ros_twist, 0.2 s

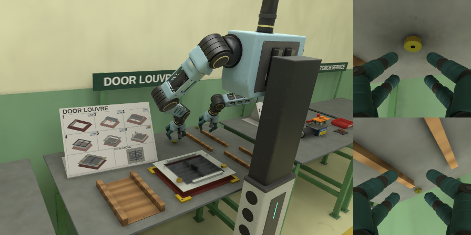R 437 -149 85, 46 -18 -87, 59 79 15, 37, tips 18 -27 131, 19 27 131, -19 26 131, -19 -26 131. L 498 34 46, 48 -24 -84, 44 90 -1, 37, tips 19 27 131, 19 -26 131, -19 -26 131, -19 26 131. Base. Camera -606 924 685, 73 -59 -35, -60 -79 9

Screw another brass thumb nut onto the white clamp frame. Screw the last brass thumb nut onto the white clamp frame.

right_twist: {linear: {x: 0.208, y: -0.104, z: -0.009}, angular: {x: -0.28, y: -0.13, z: 0.95}}
right_gripper: {position: 0.037}
right_thumb: {thumb_x: 0.000, thumb_y: 0.000, thumb_z: 0.000}
right_index: {index_x: 0.000, index_y: 0.000, index_z: 0.000}
right_middle: {middle_x: 0.000, middle_y: 0.000, middle_z: 0.000}
right_ring: {ring_x: 0.000, ring_y: 0.000, ring_z: 0.000}
left_twist: {linear: {x: 0.000, y: 0.000, z: 0.000}, angular: {x: 0.00, y: 0.00, z: 0.00}}
left_gripper: {position: 0.037}
left_thumb: {thumb_x: 0.000, thumb_y: 0.000, thumb_z: 0.000}
left_index: {index_x: 0.000, index_y: 0.000, index_z: 0.000}
left_middle: {middle_x: 0.000, middle_y: 0.000, middle_z: 0.000}
left_ring: {ring_x: 0.000, ring_y: 0.000, ring_z: 0.000}
cmd_vel: {linear: {x: 0.000, y: 0.000}, angular: {z: 0.00}}
